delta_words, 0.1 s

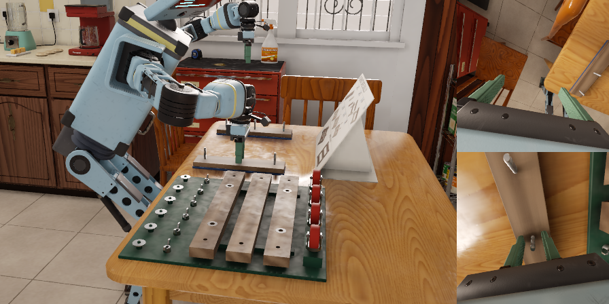R 46 540 1490, 0 100 0, -18 0 -98, 34. L 89 319 2171, 0 100 0, 2 0 -100, 110. Base. Camera 1338, 1 33 94, 100 -2 0

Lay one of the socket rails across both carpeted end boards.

R up 5 tipaway 0
